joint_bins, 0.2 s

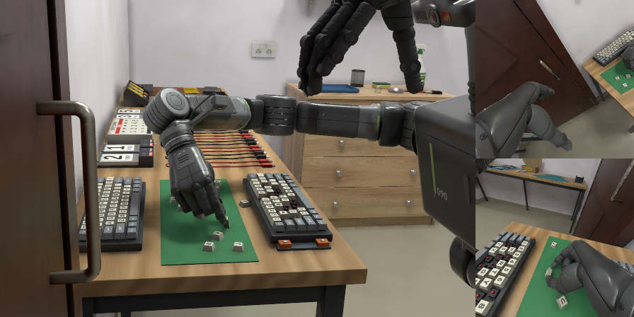R joints 105 20 -81 56 130 -89 -36, 558 -41 28, -47 4 -88, 9 100 0, 9, tips 15 29 125, 15 63 126, 6 43 74, -10 40 66, -21 39 59. L joints 153 55 -83 92 97 -106 39, 462 300 319, 0 0 -100, -100 0 0, 96, tips 15 12 123, 21 -106 124, 4 -106 125, -13 -107 122, -28 -104 102. Torso joints 128. Base. Camera 678 793 387, -17 -94 -29, -99 16 4

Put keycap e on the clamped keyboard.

124 131 128 134 126 132 129 6 128 130 128 128 125 128 128 128 128 128 128 128 128 128 128 128 128 128 128 128 128 128 255 128 128 128 128 128 128 128 128 128 128 128 128 128 128 128 128 128 128 128
